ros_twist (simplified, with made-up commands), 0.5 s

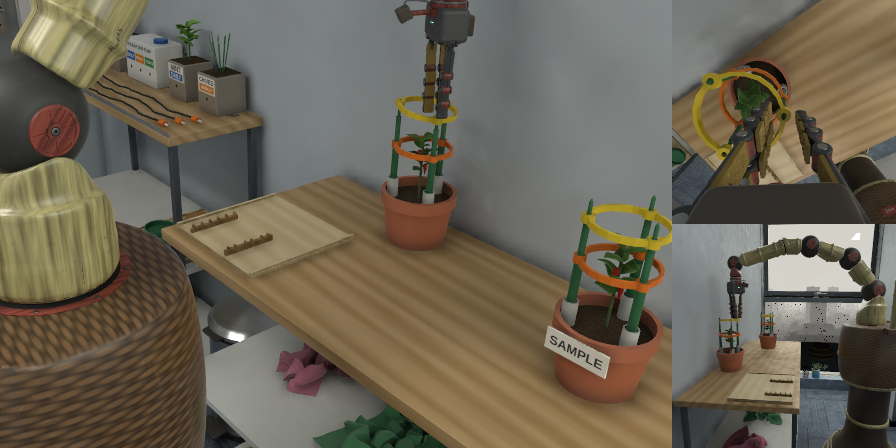R 799 133 1108, 0 0 -100, -43 -90 0, 29. Camera -160 -783 1501, 56 70 -44, 79 -61 3

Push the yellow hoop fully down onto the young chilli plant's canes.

twist: {linear: {x: -0.001, y: 0.011, z: 0.033}, angular: {x: 0.00, y: 0.00, z: -0.01}}
gripper: {position: 0.029}
